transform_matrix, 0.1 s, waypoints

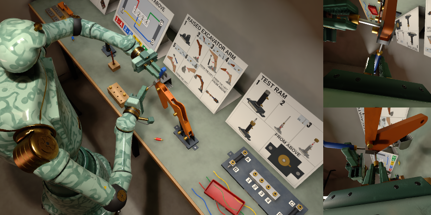R 455 66 192, 60 80 -5, 3 -9 -100, 13. L 526 71 270, 41 -91 -6, 91 41 0, 14. Base. Camera 304 -711 1267, 15 52 -84, 96 -29 0
right matrix: 0.800 0.035 0.599 0.455 -0.594 -0.091 0.799 0.066 0.083 -0.995 -0.052 0.192; gripper: 0.013
left matrix: -0.023 0.914 0.405 0.526 0.060 0.406 -0.912 0.071 -0.998 0.004 -0.064 0.270; gripper: 0.014
base: 0.000 0.000 0.000

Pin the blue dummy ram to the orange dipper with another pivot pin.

right matrix: 0.802 0.035 0.597 0.471 -0.592 -0.093 0.800 0.072 0.083 -0.995 -0.054 0.192; gripper: 0.000
left matrix: -0.024 0.917 0.398 0.526 0.051 0.399 -0.915 0.071 -0.998 -0.001 -0.057 0.271; gripper: 0.000
